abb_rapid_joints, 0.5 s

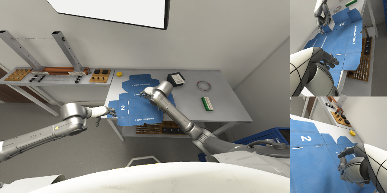R joints 17 17 -34 115 18 -81 12, 557 -75 867, 0 -1 -100, 82 58 0, 0, tips 27 85 103, 31 119 131, 6 43 70, -10 40 64. L joints 18 66 -56 132 40 -46 15, 436 217 853, -2 1 -100, -57 82 2, 104, tips 9 10 133, 25 -112 135, 6 -113 135, -11 -113 131. Torso joints 798. Base. Head -6 53. Camera 128 -6 1489, 60 -7 -80, -11 -99 0
T_ROB_R: MoveAbsJ [17.3,17.0,-34.2,115.1,18.3,-80.6,11.9], vmax, fine, tool0;
T_ROB_R: g_MoveTo 0.0;
T_ROB_R: Set_thumb [27.0,84.8,102.9];
T_ROB_R: Set_index [30.8,118.5,131.0];
T_ROB_R: Set_middle [5.6,42.8,69.9];
T_ROB_R: Set_ring [-10.3,40.1,64.0];
T_ROB_L: MoveAbsJ [18.2,66.0,-56.2,132.4,39.6,-45.8,15.4], vmax, fine, tool0;
T_ROB_L: g_MoveTo 103.7;
T_ROB_L: Set_thumb [8.7,10.5,132.9];
T_ROB_L: Set_index [24.8,-111.9,134.7];
T_ROB_L: Set_middle [6.1,-112.7,135.4];
T_ROB_L: Set_ring [-11.4,-113.2,131.3];
Set_torso [798.4];
Set_base [0.0,0.0,0.0];
Set_head [-6.2,52.9];

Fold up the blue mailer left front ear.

T_ROB_R: g_MoveTo 103.7;
T_ROB_R: Set_thumb [8.6,-10.2,132.6];
T_ROB_R: Set_index [25.1,112.7,134.6];
T_ROB_R: Set_middle [6.5,111.0,135.0];
T_ROB_R: Set_ring [-11.3,104.5,132.4];
T_ROB_L: g_MoveTo 103.3;
T_ROB_L: Set_thumb [8.6,10.0,133.3];
T_ROB_L: Set_index [24.8,-112.0,134.6];
T_ROB_L: Set_middle [6.1,-112.8,135.4];
Set_base [0.1,-0.1,0.0];
